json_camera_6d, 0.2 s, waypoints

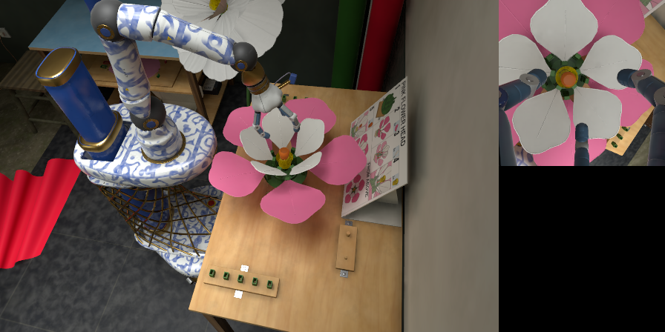R 96 -122 1109, 45 60 67, -15 78 -60, 89, tips 0 -53 147, 46 26 147, -46 26 147. Base. Camera 1933, -11 -56 -82
{"arm": {"position": [0.096, -0.122, 1.109], "rotation": [0.882, -0.169, -0.440, -0.150, 0.784, -0.602], "gripper": 0.089, "thumb": [0.000, -0.053, 0.147], "index": [0.046, 0.026, 0.147], "middle": [-0.046, 0.026, 0.147]}, "base": [0.000, 0.000, 0.000]}

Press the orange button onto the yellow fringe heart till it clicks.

{"arm": {"position": [0.093, -0.142, 1.079], "rotation": [0.862, -0.188, -0.472, -0.140, 0.805, -0.577], "gripper": 0.090, "thumb": [0.000, -0.052, 0.147], "index": [0.046, 0.027, 0.147], "middle": [-0.046, 0.026, 0.147]}, "base": [0.000, 0.000, 0.000]}
